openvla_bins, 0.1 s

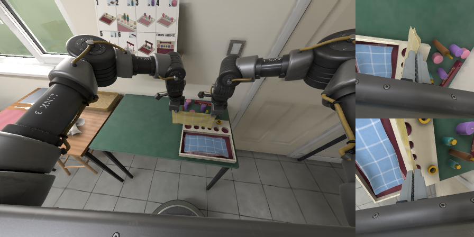R 193 -22 657, 3 49 87, 15 -86 48, 2. L -7 -45 677, 3 50 87, 16 -86 49, 2. Base. Head 3 49. Camera 1446, 0 -66 -75

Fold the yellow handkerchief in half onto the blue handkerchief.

137 127 130 130 128 128 0 137 127 129 130 128 128 0 128 128 128 128 128
